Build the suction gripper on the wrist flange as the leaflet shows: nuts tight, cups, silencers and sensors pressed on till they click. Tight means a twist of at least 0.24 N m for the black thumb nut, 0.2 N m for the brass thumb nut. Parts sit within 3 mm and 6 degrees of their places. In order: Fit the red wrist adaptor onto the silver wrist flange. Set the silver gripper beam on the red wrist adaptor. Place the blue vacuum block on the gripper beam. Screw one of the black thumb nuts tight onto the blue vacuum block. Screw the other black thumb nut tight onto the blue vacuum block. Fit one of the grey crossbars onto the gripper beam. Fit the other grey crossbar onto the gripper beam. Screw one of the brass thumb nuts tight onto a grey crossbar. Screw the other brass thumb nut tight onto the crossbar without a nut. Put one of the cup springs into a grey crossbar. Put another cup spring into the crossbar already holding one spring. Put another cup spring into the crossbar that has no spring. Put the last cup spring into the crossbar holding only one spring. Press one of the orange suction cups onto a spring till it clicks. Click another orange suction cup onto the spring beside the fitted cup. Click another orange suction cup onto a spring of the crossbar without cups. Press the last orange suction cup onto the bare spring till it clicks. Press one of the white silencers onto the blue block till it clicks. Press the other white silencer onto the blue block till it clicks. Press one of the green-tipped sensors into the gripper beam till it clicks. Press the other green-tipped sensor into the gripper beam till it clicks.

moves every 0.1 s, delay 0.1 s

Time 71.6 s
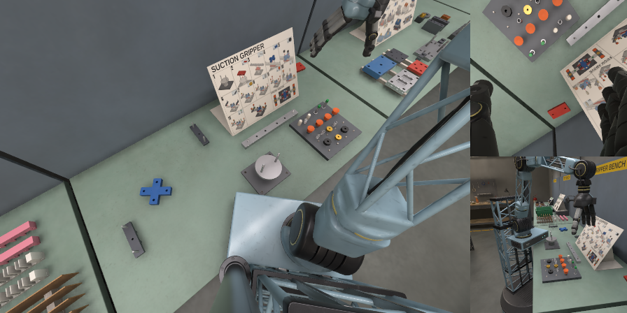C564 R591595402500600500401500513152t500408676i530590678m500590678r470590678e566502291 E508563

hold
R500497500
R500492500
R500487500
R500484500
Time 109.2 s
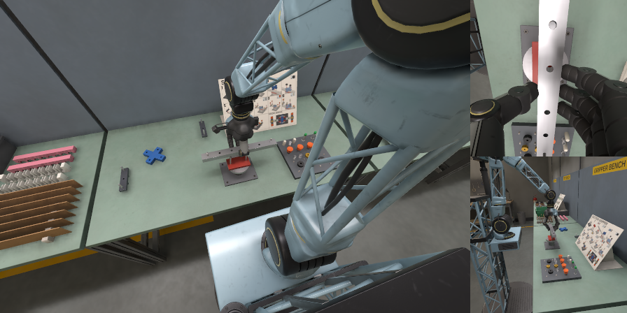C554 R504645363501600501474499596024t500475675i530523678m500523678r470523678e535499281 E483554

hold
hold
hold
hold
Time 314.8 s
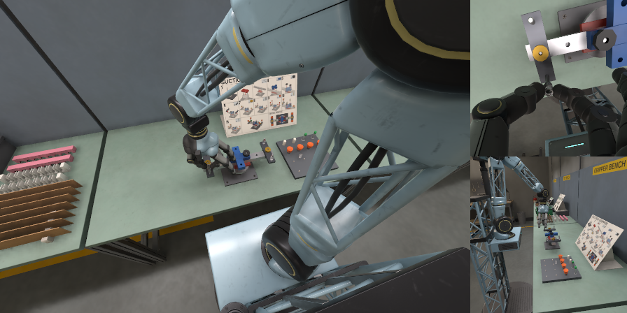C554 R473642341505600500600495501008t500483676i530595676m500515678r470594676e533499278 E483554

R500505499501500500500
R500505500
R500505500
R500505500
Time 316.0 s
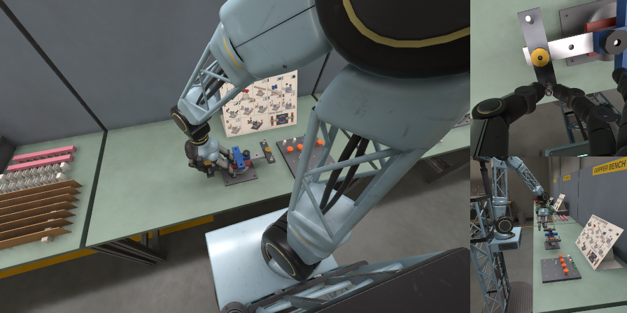C554 R473649341505600501600495500008t500483676i530595676m500515678r470594676e529499282 E483554

R500505500
R500505500
R500503500
hold
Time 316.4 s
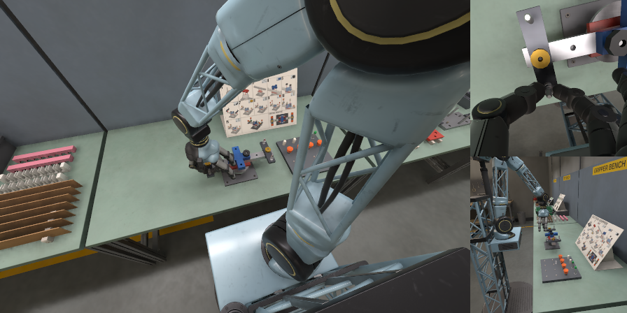C554 R473652341505600501600495500008t500483676i530595676m500515677r470594676e528500284 E483554

hold
Rt500505498m500493497
Rt500501500m500499500
Rt500499500m500501500
hold
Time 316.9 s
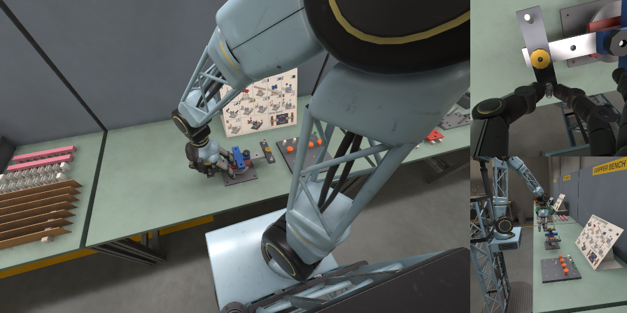C554 R473651341505600501600495500011t500482676i530595676m500517678r470594676e528500284 E483554

Rt500499500
Rt500498500i500502499m500501500r500502499
Rt500496500i500504498m500503500r500504498
Rt500496500m500504500
Ri500510495m500502500r500510495
Ri500517490m500501500r500514493
R501493500i500518489r500520488
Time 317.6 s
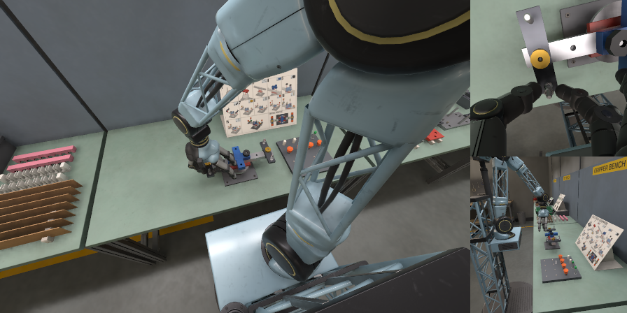C554 R473652341505600501600495500019t500478676i530600673m500520678r470599673e528500284 E483554

R502482500i500516489r500517489
R508474502t500499500i500511492m500501500r500512491
R517475506i500507495r500507494
R529483511i500504497
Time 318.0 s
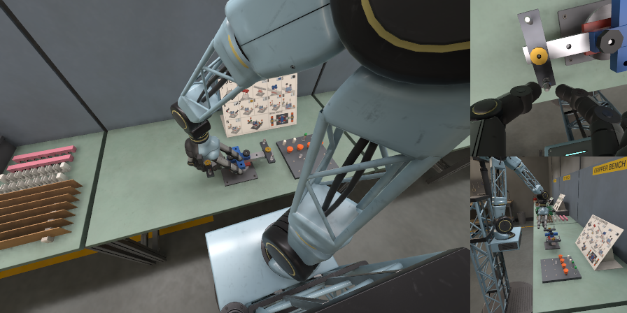C554 R475645342505600501600495500020t500477676i530621660m500520678r470622660e532499279 E483554

R540493515499499500500m500501500r500505496
R548499517
R551501518500498499500r500503497
R552501518
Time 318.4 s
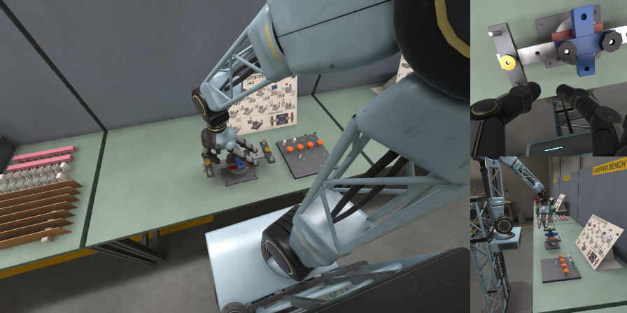C554 R490641347504600500600496501021t500477676i530625657m500521678r470624658e538499273 E483554

R552502518
R551502519500499499500
R551502519
R551502518501499499500
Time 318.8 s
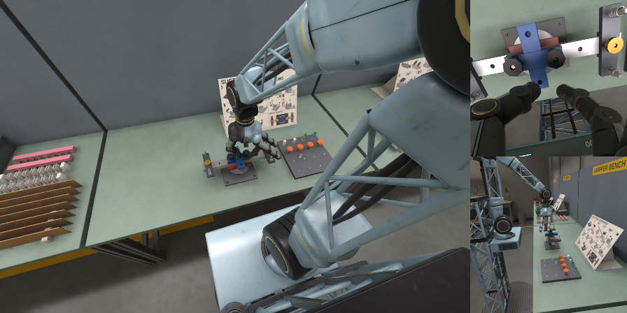C554 R511642355504600500600496503021t500477676i530625657m500521678r470624657e541498271 E483554

R552502518501499499500
R552502519
R552502519500499498500
R551502519500498498500
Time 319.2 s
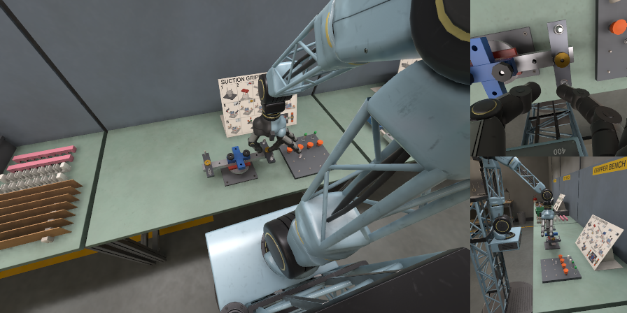C554 R533642362504600501600496505021t500477676i530625657m500521678r470624657e541499274 E483554

R551501519
R552501520501499499500
R552502519501499499500
R551505518
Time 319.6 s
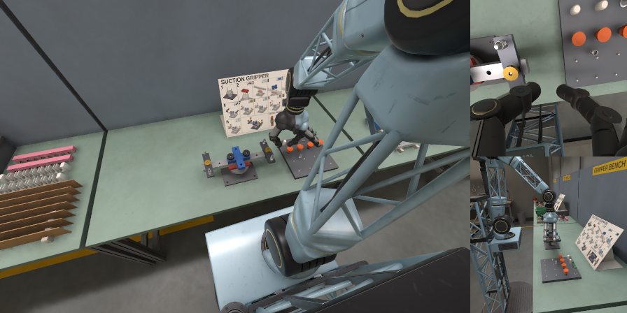C554 R554643370504600500600496507021t500477676i530625657m500521678r470624657e541499282 E483554

R549509518500499499500
R542518516500498499500
R534527513
R523535508
